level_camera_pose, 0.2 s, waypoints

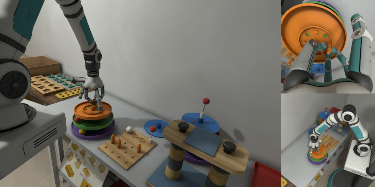R -216 438 832, 1 100 1, 65 -2 76, 11, tips 0 -13 144, 89 -29 146, 8 11 145, -8 11 145, -89 -29 145. Base. Camera 583, 4 40 91, 100 -9 0
R446609458501600501565498576011t500500500i500500500m500500500r500500500l500500500 B500500500

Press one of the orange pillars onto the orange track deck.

R446612457500600500565500576000t500524483m485480484r514480484
